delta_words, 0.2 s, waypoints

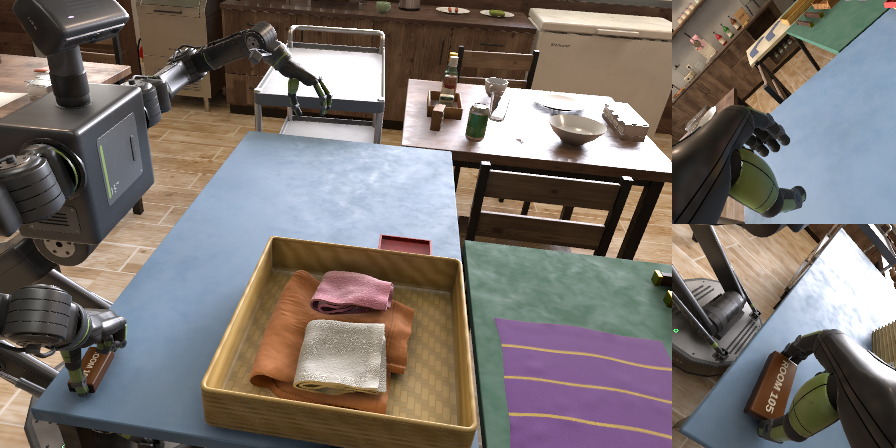R -349 648 603, 1 100 0, 5 0 100, 75, tips 15 4 125, 23 94 126, 6 94 126, -10 42 56, -22 42 51. L -43 487 1368, 20 98 -4, -95 20 24, 51, tips 15 -14 124, 21 -79 125, 4 -80 125, -13 -81 121, -28 -83 109. Base. Camera 667, 3 52 85, 100 -5 0

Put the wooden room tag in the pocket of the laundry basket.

R right 1 up 8 close 15t501515500i499492501m500492500r499501499l501499500 L right 0 open 1t500500500i500501500m500501500r500500500l500501500 B500500500
